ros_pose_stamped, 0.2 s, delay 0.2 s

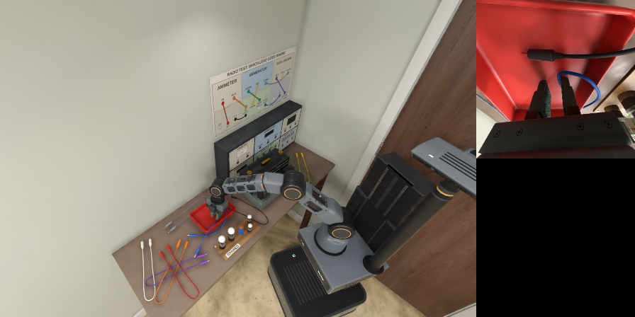R 576 -270 26, 14 11 -98, -65 76 -1, 20. Base. Camera 688 397 1039, -23 -69 -68, -95 31 1
pose: {position: {x: 0.5764, y: -0.2698, z: 0.0264}, orientation: {x: -0.347, y: 0.934, z: 0.027, w: 0.083}}
gripper: {position: 0.0202}
base: {forward: 0.0000, left: 0.0000, turn_left: 0.000}

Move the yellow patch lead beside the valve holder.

pose: {position: {x: 0.5693, y: -0.2724, z: 0.0632}, orientation: {x: -0.289, y: 0.953, z: 0.020, w: 0.089}}
